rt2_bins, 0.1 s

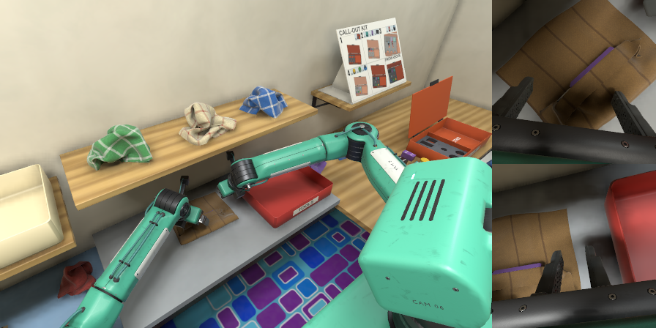R 695 -86 910, 55 -3 -83, -4 -100 1, 30. L 688 70 887, 38 -35 -86, -79 -60 -10, 104. Base. Camera 65 281 1605, 64 -46 -61, -59 -81 -1

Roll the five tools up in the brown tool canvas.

0 128 123 129 128 125 128 186 127 124 128 131 131 114 13 128 128 128
